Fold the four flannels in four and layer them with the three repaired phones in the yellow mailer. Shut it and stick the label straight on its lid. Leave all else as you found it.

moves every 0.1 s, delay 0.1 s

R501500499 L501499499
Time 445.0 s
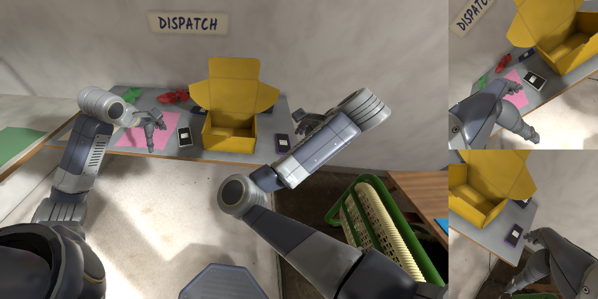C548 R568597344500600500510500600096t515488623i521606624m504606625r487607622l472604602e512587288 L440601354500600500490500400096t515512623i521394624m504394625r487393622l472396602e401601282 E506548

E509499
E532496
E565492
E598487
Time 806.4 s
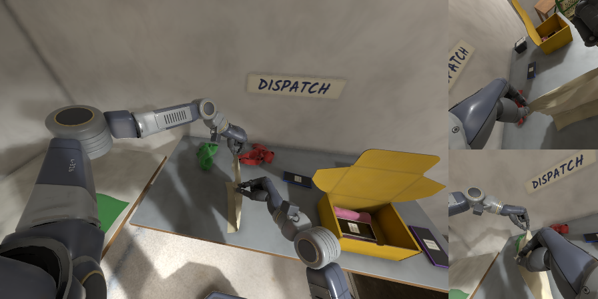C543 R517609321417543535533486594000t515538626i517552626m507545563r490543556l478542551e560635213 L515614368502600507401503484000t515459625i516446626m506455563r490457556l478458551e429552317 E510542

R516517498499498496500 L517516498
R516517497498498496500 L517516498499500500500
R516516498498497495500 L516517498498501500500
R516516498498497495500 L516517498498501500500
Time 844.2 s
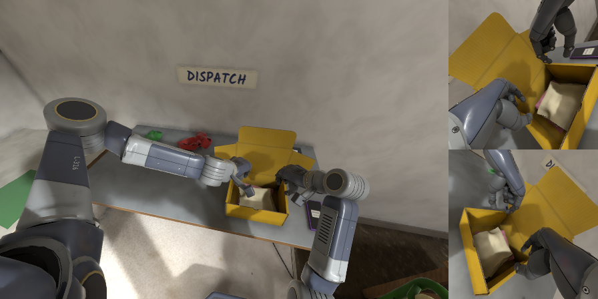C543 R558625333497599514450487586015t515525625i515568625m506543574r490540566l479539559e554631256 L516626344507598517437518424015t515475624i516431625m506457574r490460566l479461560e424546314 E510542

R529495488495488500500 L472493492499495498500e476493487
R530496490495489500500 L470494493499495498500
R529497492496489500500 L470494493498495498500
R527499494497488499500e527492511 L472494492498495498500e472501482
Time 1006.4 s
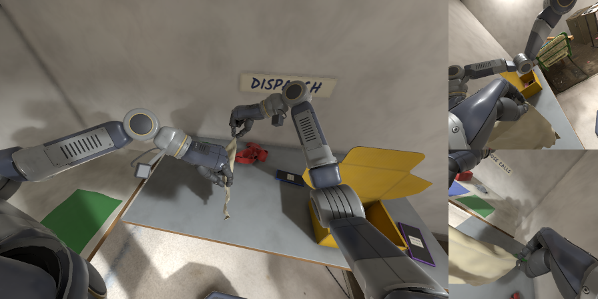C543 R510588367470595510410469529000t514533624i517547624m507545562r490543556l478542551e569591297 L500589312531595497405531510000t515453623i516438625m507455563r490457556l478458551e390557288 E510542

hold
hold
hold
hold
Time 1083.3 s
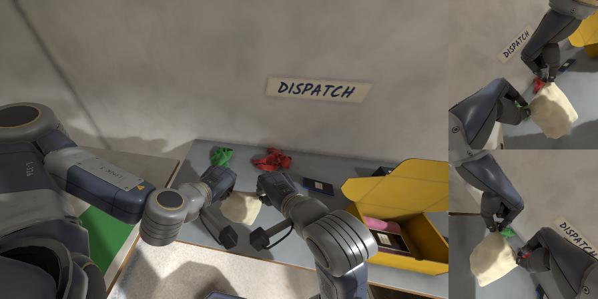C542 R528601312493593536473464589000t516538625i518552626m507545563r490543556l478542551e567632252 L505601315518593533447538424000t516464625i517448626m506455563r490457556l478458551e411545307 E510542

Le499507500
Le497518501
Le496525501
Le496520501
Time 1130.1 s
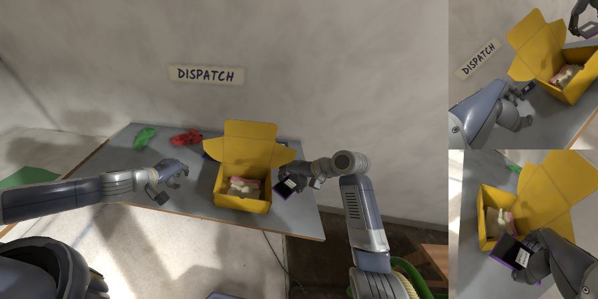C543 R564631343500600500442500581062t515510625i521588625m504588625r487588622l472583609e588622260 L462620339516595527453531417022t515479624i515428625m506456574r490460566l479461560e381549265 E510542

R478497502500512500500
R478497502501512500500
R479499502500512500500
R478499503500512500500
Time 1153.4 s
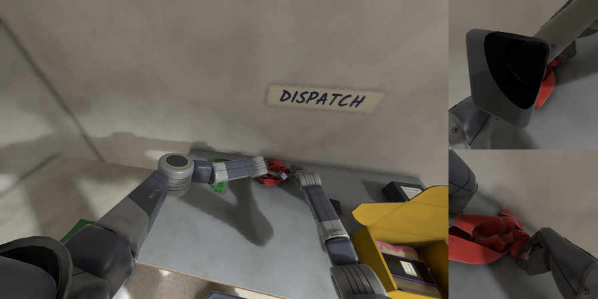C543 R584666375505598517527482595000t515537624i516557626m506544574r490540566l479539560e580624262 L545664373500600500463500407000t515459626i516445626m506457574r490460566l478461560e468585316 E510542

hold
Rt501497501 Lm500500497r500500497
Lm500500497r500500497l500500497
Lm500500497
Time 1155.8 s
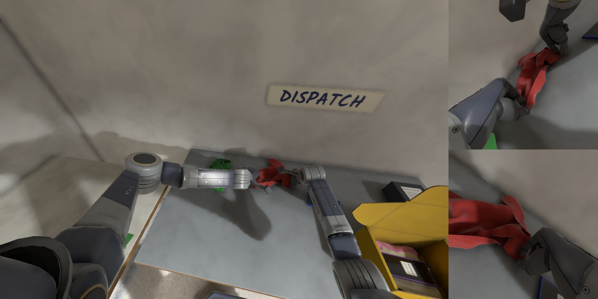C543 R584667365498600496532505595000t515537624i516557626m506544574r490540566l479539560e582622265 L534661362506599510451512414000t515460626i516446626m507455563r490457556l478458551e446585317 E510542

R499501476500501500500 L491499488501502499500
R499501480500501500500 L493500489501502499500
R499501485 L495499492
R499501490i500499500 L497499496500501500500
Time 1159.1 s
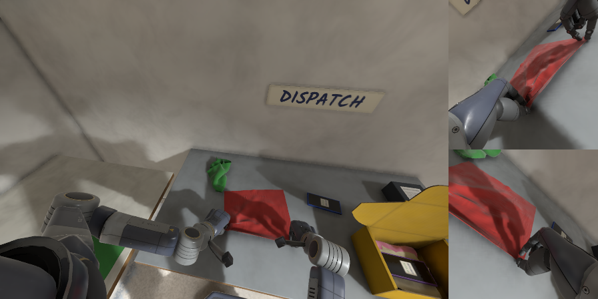C542 R566667303499600495517505598000t515537624i516557625m506544574r490540566l479539560e535631210 L501663313509599515448517416000t515460626i516446626m507455563r490457556l478458551e407597294 E510542

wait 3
L501500499
hold
hold
L500500500
hold
L500499499
L500499495
L500499492500499500500
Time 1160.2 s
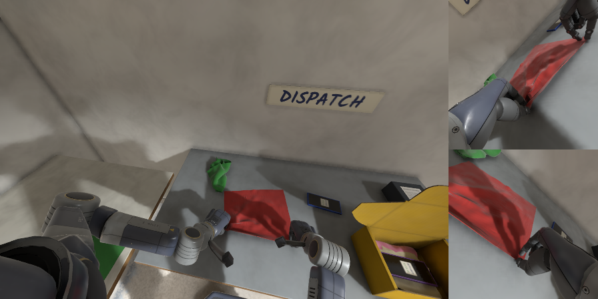C542 R566667303499600495517505598000t515537624i516557625m506544574r490540566l479539560e535631210 L501663313509599514448517416000t515460626i516446626m507455563r490457556l478458551e407597295 E510542

L500498488499498501500
L500499486498498501500
L500499484498498501500
L500499485498498502500
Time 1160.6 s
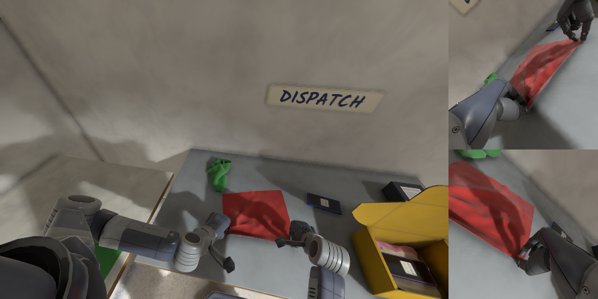C542 R566667303499600495517505598000t515537624i516557625m506544574r490540566l479539560e535631211 L501663308508599513450515415000t515460626i516446626m507455563r490457556l478458551e408600293 E510542

L500500485498497502500
L501501485498496501500
L501502485498496501500
L500503485498496501500
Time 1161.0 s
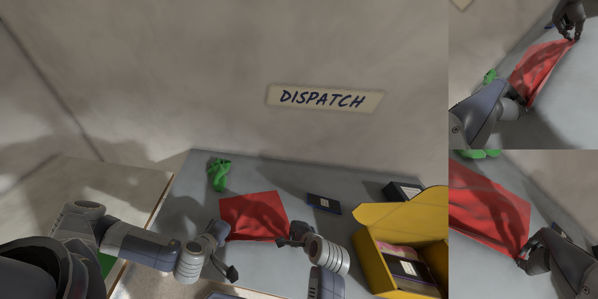C542 R566667303499600495517505598000t515537624i516557625m506544574r490540566l479539560e535631211 L501663302506599510454512412000t515460626i516446626m507455563r490457556l478458551e409604292 E510542

L500502488499497501500e506507499
L500502491499498501500
L501501494
hold
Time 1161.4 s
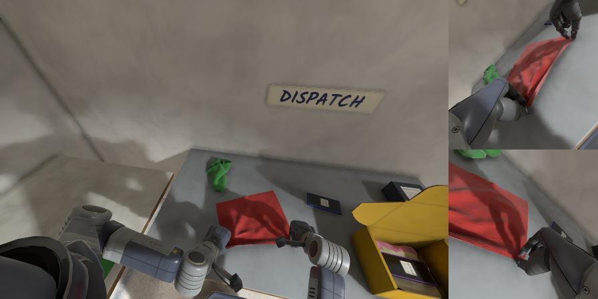C542 R566667304499600495517505598000t515537624i516557625m506544574r490540566l479539560e535631211 L501664297504600508458509410000t515460626i516446626m507455563r490457556l478458551e412607291 E510542

hold
hold
R500497499t500491500i498511500
R500492499500499500500t500485500i498520499
R501486500501498500500
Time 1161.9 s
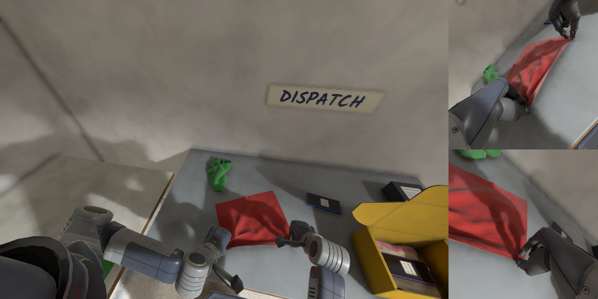C542 R566666303499600495517505598001t515535624i516558625m506544574r490540566l479539560e535631211 L501664297504600508458509410000t515460626i516446626m507455563r490457556l478458551e412607291 E510542

R501483500501497500500i500508500
R501484501501496500500
R500486502501495500500i501497501
R499488502501493500500
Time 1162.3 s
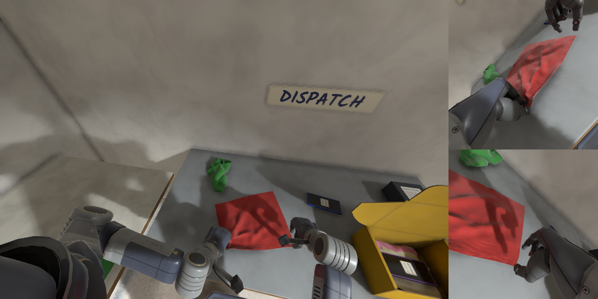C542 R566659304500600496512504599022t515522624i515574625m506543574r490540566l479539560e538632213 L501664297504600508458509410000t515460626i516446626m507455563r490457556l478458551e412607291 E510542

R499491503501490500500
R498492505501489500500
R496492506501489500500
R494492506501488501500
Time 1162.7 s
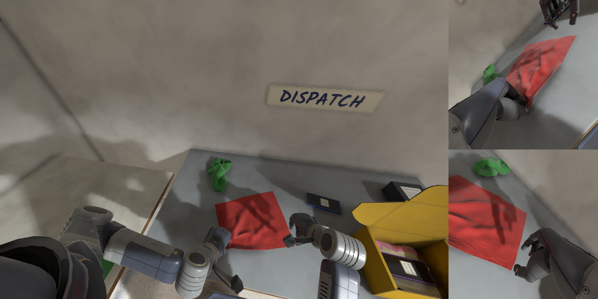C542 R565656306500600497499503600021t515522624i515573626m506543574r490540566l479539560e542634215 L501664297504600508458509410000t515460626i516446626m507455563r490457556l478458551e412607291 E510542

R493493507501488501500
R493494508501488500500
R492494509501487500500
R491495509501487500500
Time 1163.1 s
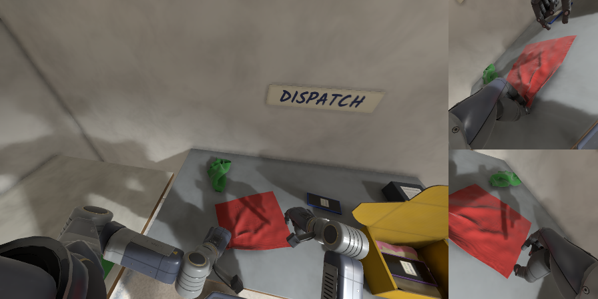C542 R562653309500600499481501598021t515522624i515573626m506543574r490540566l479539560e549635220 L501664297504600508458509410000t515460626i516446626m507455563r490457556l478458551e412607290 E510542

R491497509501488500500
R491498509501488501500
R491498509501488501500
R491499509501488500500
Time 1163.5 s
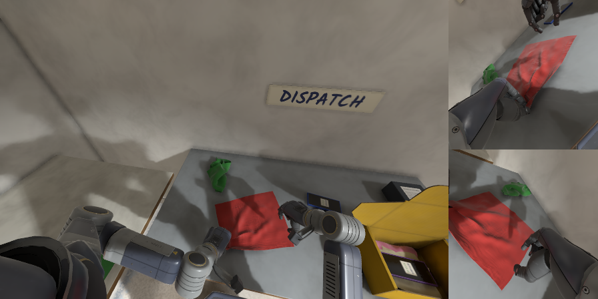C542 R558651314500600500460500592021t515522624i515573626m506543574r490540566l479539560e557636227 L501664297504600508458509410000t515460626i516446626m507455563r490457556l478458551e412607290 E510542

R491500508500487500500
R491500508500487500500
R491500509500488500500
R490500509500488500500
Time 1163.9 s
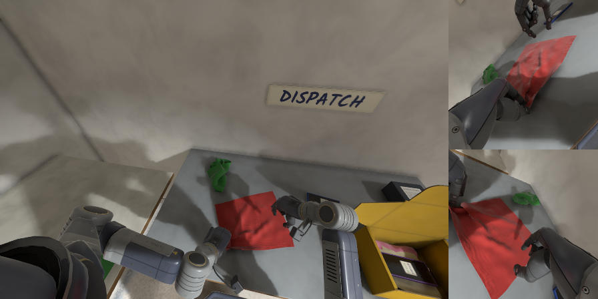C542 R554651318500600500445500584021t515522624i515573626m506543574r490540566l479539560e562636231 L501664297504600508458509410000t515460626i516446626m507455563r490457556l478458551e412607290 E510542

R489499509500487501500
R489500509500487501500
R489500509501488500500
R489500509501488500500
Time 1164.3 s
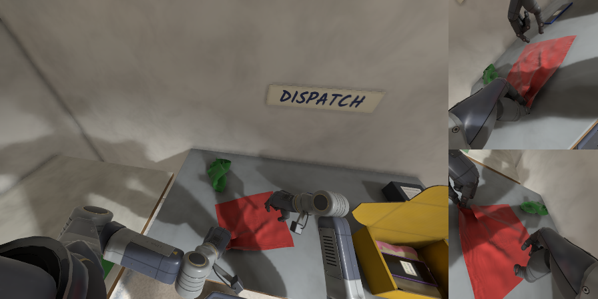C542 R549651322500600500430500571021t515522624i515573626m506543574r490540566l479539560e569635238 L501664297503600508458509410000t515460626i516446626m507455563r490457556l478458551e412607290 E510542

R489500509500487500500e516493517
R489501509500487500500e516492518
R489501510500488500500
R488500510500488501500
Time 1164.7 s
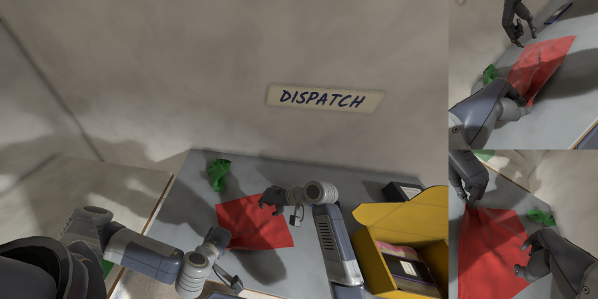C542 R544652327500600500416500554021t515522624i515573626m506543574r490540566l479539560e576631248 L501664297504600508458509410000t515460626i516446626m507455563r490457556l478458551e412607290 E510542

R489500509501488501500
R489501509501488500500
R489501509500487500500
R489501510500487500500
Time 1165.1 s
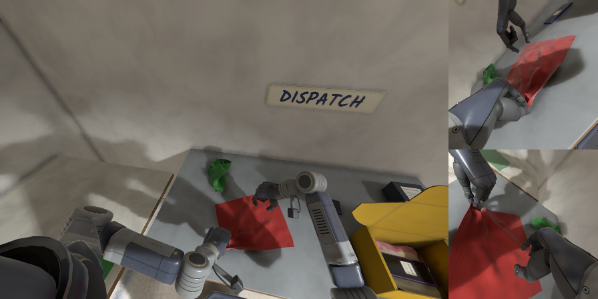C542 R539653332500600500407500538021t515522624i515573626m506543574r490540566l479539560e579627256 L501664296503600508458509410000t515460626i516446626m507455563r490457556l478458551e412607290 E510542

R490501510500488500500
R490502509500488500500
R490502509501488500500
R490502510501488501500
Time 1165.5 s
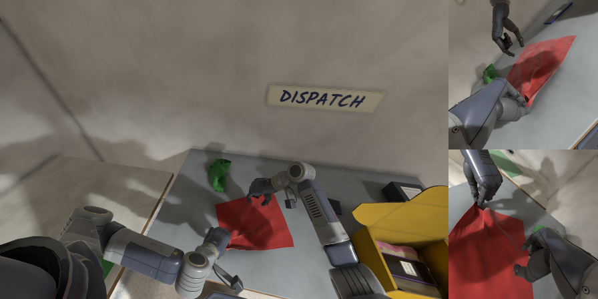C543 R534654336500600500402500519021t515522624i515573626m506543574r490540566l479539560e580622265 L501664296503600508458509410000t515460626i516446626m507455563r490457556l478458551e412607290 E510542

R491503510500488501500
R491506511500488500500
R491508511500488500500
R492509509501489500500
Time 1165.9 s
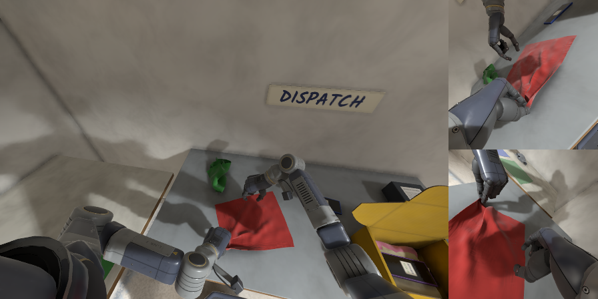C543 R531655341500600500400500503021t515522624i515573626m506543574r490540566l479539560e579618272 L501664296503600508458509410000t515460626i516446626m507455563r490457556l478458551e412607290 E510542

R494510507501490500500
R496511504500491500500
R498511502500493500500
R499512501501496500500
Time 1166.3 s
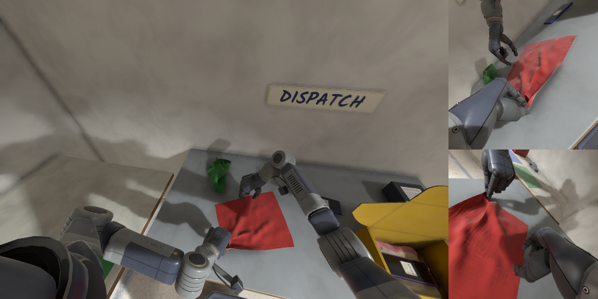C543 R528660344500600500401500487021t515522624i515573626m506543574r490540566l479539560e576614279 L501664296503600508458509410000t515460626i516446626m507455563r490457556l478458551e412607290 E510542

R499513500501498500500
R500512499500499500500
R500510499
hold
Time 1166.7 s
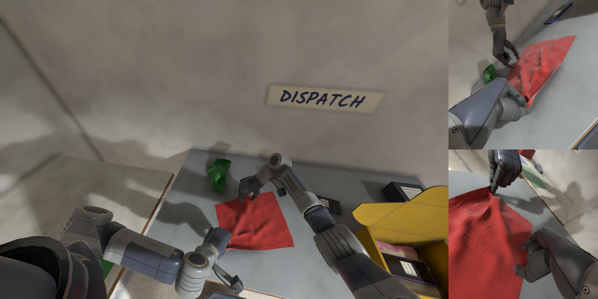C543 R527666345500600500402500483021t515522624i515573626m506543574r490540566l479539560e574613280 L501664296504600508458509410000t515460626i516446626m507455563r490457556l478458551e412607290 E510542

R500501499
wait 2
R501501500i499501500 L500500499
R501501502 L500500498
R500501504 L500499497499499500500
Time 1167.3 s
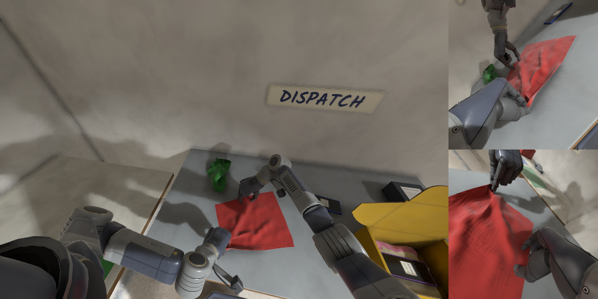C542 R527667345499600500402499482021t515522624i515572626m506543574r490540566l479539560e573613281 L501664296504600508458509410000t515460626i516446626m507455563r490457556l478458551e412607290 E510542

R500501505500501499500 L501499496
R500501504 L501499496499500501500
R500501504500501500500 L501499495
R500501505 L501499495
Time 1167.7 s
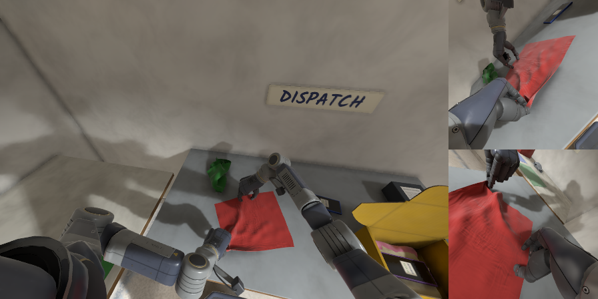C542 R527667348500600500401500483021t515522624i515572625m506543574r490540566l479539560e572611283 L501664295503600507458507409000t515460626i516446626m507455563r490457556l478458551e413608290 E510542

R500501505501501500500 L501499496499500500500
R501501505501502499500 L500499496
R501501504 L500499496
R501501503i499500499 L501500497
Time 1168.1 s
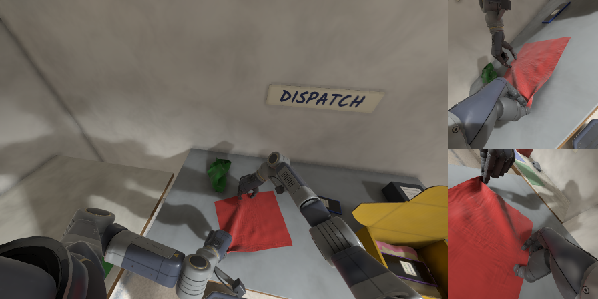C542 R527667350500600500401500485021t515522624i515573625m506543574r490540566l479539560e571610285 L501664293503600506458506409000t515460626i516446626m507455563r490457556l478458551e413609290 E510542

R500501503500501500500 L501500498499500501500
hold
hold
Rt499504500i501496500m500500499l500500499
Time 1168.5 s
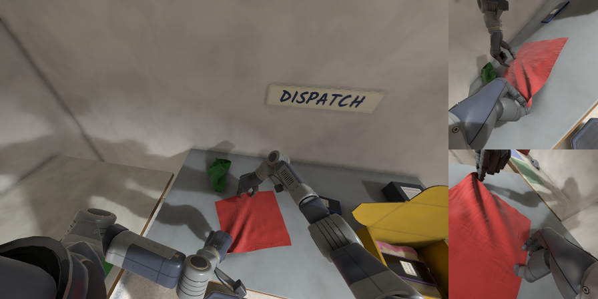C542 R527667351500600500401500486021t516522624i514573625m506543574r490540566l479539560e571609285 L501664293502600505458505409000t515460626i516446626m507455563r490457556l478458551e414609290 E510542

Rt500509499i502492499m500500497r500500497l500500497
Ri502491499
Rt500507499m500500497r500500497
Rt499502500i500498500m500500497r500500497l501501497
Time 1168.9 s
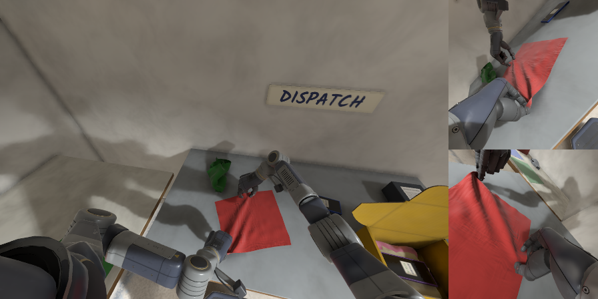C543 R527667351500600500401500486010t516529623i516565624m506543571r490540563l479539557e571609285 L501664293502600505458505409000t515460626i516446626m507455563r490457556l478458551e414609289 E510542

Rm500500497
Ri499501501m500500497r500500497
Rt499498501i499502501r499501499l500501499 L499500499t501488496i502512496m500500501
Rm500500501l499500500 L499502499499500500500t501496497i501504498m500501504r500502504l501501502
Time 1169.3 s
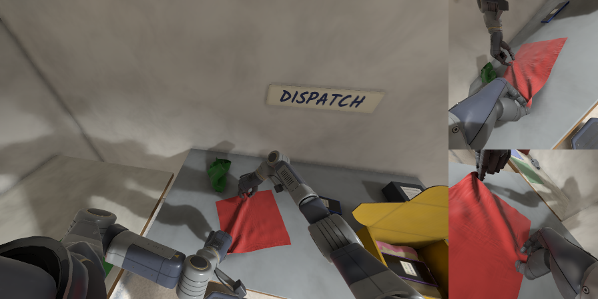C543 R527667351500600500401500486009t516530623i516565624m506543567r491540560l479540554e571609285 L501664293502600505458505409000t515460626i516446626m507455563r490457556l478458551e414609289 E510542

Rt499499501r500501502l500500502 L498503499498500501500t500506499i499494499m500499507r500504505l501502505
Rm500500503r500500502l500499502 L497504499498500501500t500510499i499489499m500501510r500502509l501502507
Rm500500503r500500503l501499502 L495504498497500501500t500511499i499488499m500502505r500501506
Rl500499502 L493503496496500502500t500507500i499492500m500501504r500500504l500501504
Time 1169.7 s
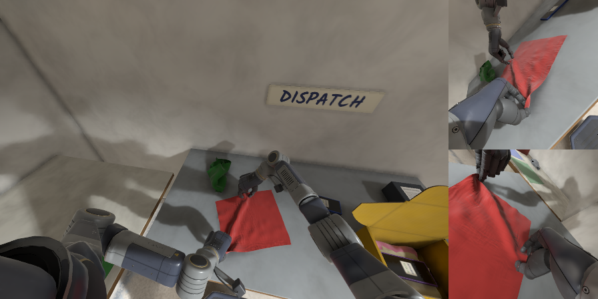C542 R527667351500600500401500486010t516530624i515566625m506543569r490541561l479540556e571609285 L500665292501600502458503409000t515464624i516443625m507455569r490460561l479460556e413609289 E510542

L492501493496500502500i500497500m500500502r500500502l500500502
Rm500500501r500500501 L492500491497500502500l500500501
Rm500500501 L491499490497500502500i500501500
L491496489497500502500t500499500
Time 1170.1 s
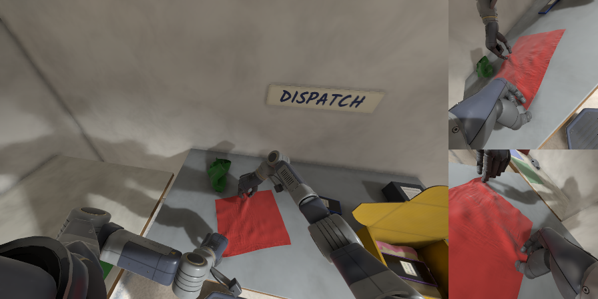C542 R527667351500600500401500486010t516530624i515566625m506543571r490541563l478539558e571609285 L497666290498600497458496409010t515471624i516435625m507457574r490460566l479461560e411607289 E510542

Rr500500501 L492494491497501501500
Rm500501501l501500501 L495493494
L498492497500502500500
L500491498500503500500
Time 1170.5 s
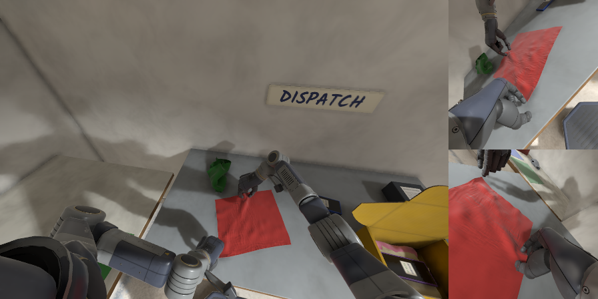C542 R527667351500600500401500486010t516530624i515566625m507543572r490541564l478539558e571609285 L494664286497600493458492410009t515471624i515436625m507456574r490460566l479461560e409605289 E510542

L502490500501504500500
L503490500501504500500
L504490501501504500500
L505490502501504499500
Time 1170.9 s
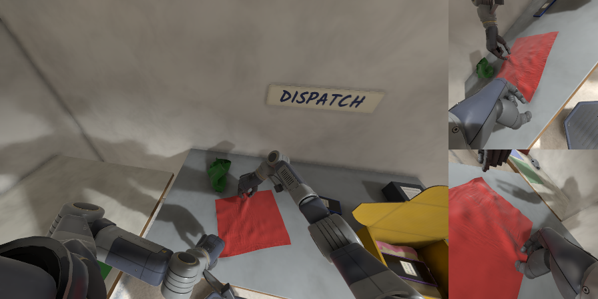C542 R527667351500600500401500486010t516530624i515566625m507544572r490541565l479539559e571609285 L494660286497600494453493412009t515470624i515436625m507456574r490460566l479461560e408603291 E510542

L506489503501504499500
L508488504501504499500
L509489505501504500500
L510490507501504500500
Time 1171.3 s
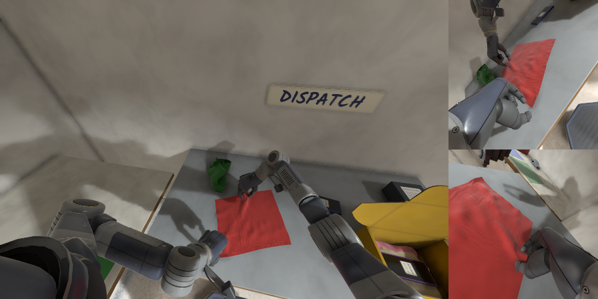C542 R527667351500600500401500486010t516530624i515566625m507544572r490541565l479539559e571609285 L497655288498600496447495415009t515470624i515436625m507456574r490460566l479461560e409602293 E510542

L510491506501503499500
L508493505501502499500
L505496503
L502498501
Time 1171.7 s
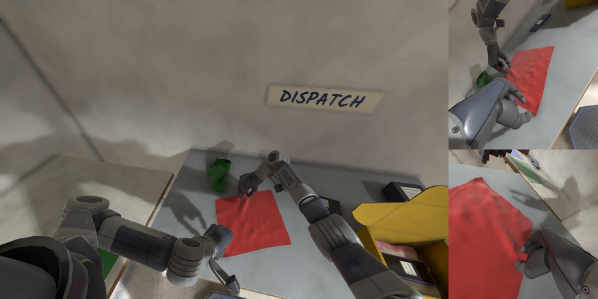C542 R527667351500600500401500486010t516530624i515566625m507544572r490541565l479539559e571609285 L501651291498600497443496418009t515470624i515436625m507456574r490460566l479461560e412602295 E510542

hold
hold
R501500499 L502500500500502500500t500505500i500496500
Rt499497500i499501500m500500501 L504500500500503500500t500507500i500493500
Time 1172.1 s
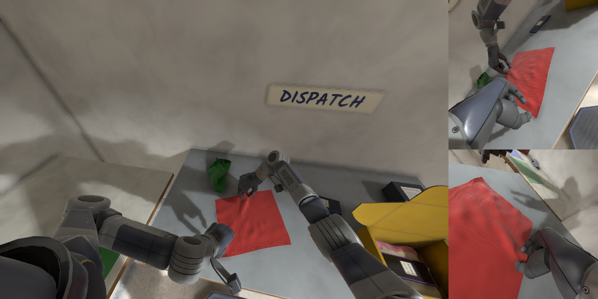C542 R527667351500600500401500486010t516530624i515566625m507544572r490541565l479539559e571609285 L501651291498600497443497418009t515471624i515436625m507456574r490460566l479461560e412602295 E510542

R501499499t500494500i500503500r500500501l500500501 L506500500501504500500e504496507
R500498499t500493500i500504500m500500502 L508500500501505500500
R500497499t500494500i500504500 L510500501501507499500
R500496499 L511500501501508499500
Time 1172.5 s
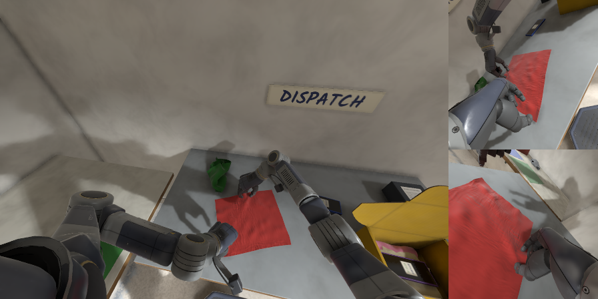C543 R527666351500600500401500486017t515525624i515569625m507544574r490541565l479539559e571609285 L504651292498600498437497422019t515477624i515429625m507456574r490460566l479461560e413600297 E510542

R500495499 L512500502501509499500
R500495499 L513500502501509499500
R500496499 L513501502501509499500
R501497499 L513501503500510499500
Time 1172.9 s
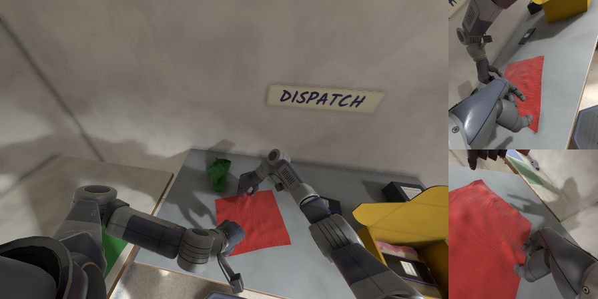C543 R527665351500600500401500486020t515522624i515571625m507544574r490541566l479539559e571609285 L510651293499600500426499433019t515477624i515429625m507456574r490460566l479461560e416598301 E510542

R501497498 L514501503500510499500
R500497498 L515502504501511500500
R499497498500499500500 L516504504501512500500
R499497498 L516505505500512500500
